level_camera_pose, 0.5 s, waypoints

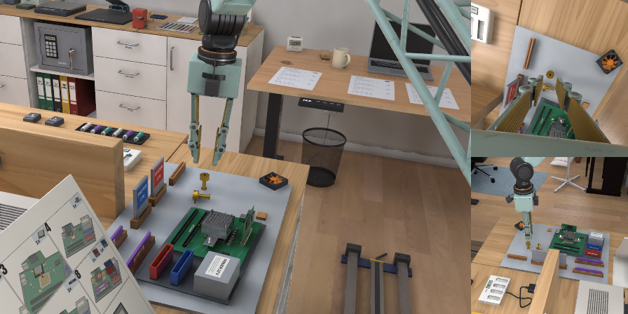R -33 565 1130, -5 100 -4, 100 5 -5, 35. Base. Camera 682, 3 45 89, 100 -7 0
R492641533495600496600505495035 B500500500

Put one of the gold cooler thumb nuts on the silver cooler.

R491647535500600500600500502035
